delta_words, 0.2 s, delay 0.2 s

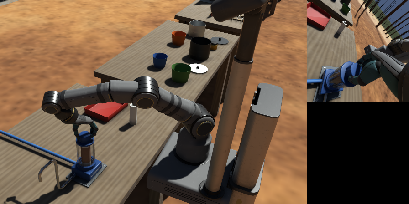R -209 809 978, 0 100 1, 88 0 47, 36, tips 13 16 104, 17 64 105, 3 64 105. Base. Camera 1003, 4 55 84, 100 -7 0

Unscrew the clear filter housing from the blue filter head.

R right 2 down 2 ccw 39 close 16t504539484i500473492m501488497 B500500500
